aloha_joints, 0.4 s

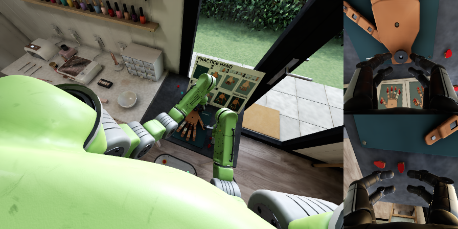R joints -13 -25 44 90 110 151 122, 372 -162 32, -7 -15 -99, 99 11 -8, 25, tips 18 -21 130, 18 20 130, -18 20 131, -18 -20 130. L joints -22 19 20 67 130 135 53, 538 14 51, 0 0 -100, 15 99 0, 38, tips 19 27 147, 18 -27 147, -18 -26 147, -18 26 147. Torso joints 694. Base. Camera 91 23 760, 41 17 -90, 38 -93 0
[-0.382, 0.329, 0.354, 1.171, 2.263, 2.352, 0.927, 0.30, 0.019, 0.027, 0.147, 0.018, -0.027, 0.147, -0.018, -0.026, 0.147, -0.018, 0.026, 0.147, -0.234, -0.444, 0.763, 1.571, 1.911, 2.628, 2.122, 0.20, 0.018, -0.021, 0.130, 0.018, 0.020, 0.130, -0.018, 0.020, 0.131, -0.018, -0.020, 0.130, 0.694, 0.000, 0.000, 0.000]

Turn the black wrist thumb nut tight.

[-0.355, 0.331, 0.275, 1.282, 2.215, 2.421, 1.833, 0.30, 0.019, 0.027, 0.147, 0.018, -0.027, 0.147, -0.018, -0.026, 0.146, -0.018, 0.026, 0.147, -0.234, -0.444, 0.763, 1.571, 1.911, 2.628, 2.121, 0.19, 0.019, -0.021, 0.130, 0.018, 0.020, 0.130, -0.018, 0.021, 0.130, -0.018, -0.020, 0.130, 0.694, 0.000, 0.000, 0.000]
